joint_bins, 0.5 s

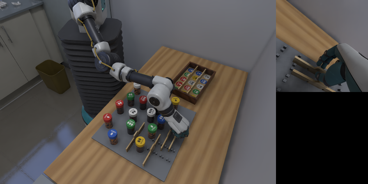R joints 37 43 53 33 -58 1, 532 -638 59, 0 0 -100, 90 -43 0, 14, tips 15 32 125, 24 61 126, 7 61 125, -10 40 66, -22 39 60. Torso joints 343. Base. Camera 406 -1070 757, -8 69 -72, 99 11 0

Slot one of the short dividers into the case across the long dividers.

128 128 127 128 129 127 0 128 134 128 128 120 128 128 120 128 128 128 128 128 128 128 128 128 128 128
